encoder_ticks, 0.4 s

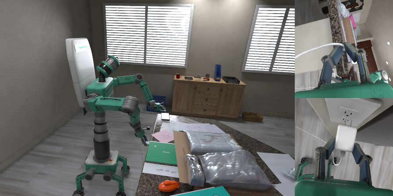R joints 106 29 35 123 -142 -57 127, 465 -242 761, 49 -8 -87, -16 -99 0, 40. L joints 98 32 39 92 -81 48 89, 645 128 920, 62 -79 3, -2 2 100, 6. Torso joints 284. Base. Camera 462 -1526 1655, 0 94 -35, 100 1 4
3256,2376,2442,3453,433,1401,3498,40,3166,2414,2493,3090,1132,2596,3058,6,284,0,0,2048

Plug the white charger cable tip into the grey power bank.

3262,2371,2444,3434,450,1417,3482,30,3166,2414,2493,3090,1132,2596,3058,0,284,0,0,2048
